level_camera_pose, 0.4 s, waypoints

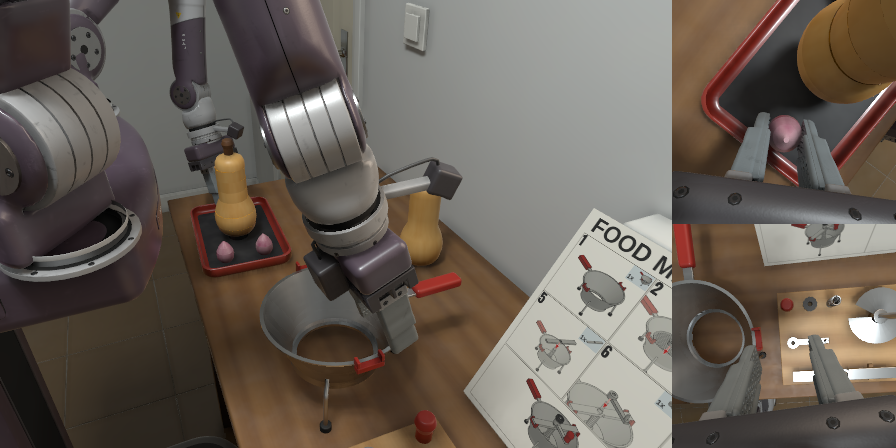R 49 344 379, 29 95 15, 47 -1 -88, 47. L -234 521 958, 27 93 -24, -65 -1 -76, 29. Base. Camera 574, 0 52 85, 100 0 0
R512586345529595515547499412047 L441630489527593476435499424029 B500500500

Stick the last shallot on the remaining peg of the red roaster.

R512586345528595515548500413047 L442634489527594477436500424027
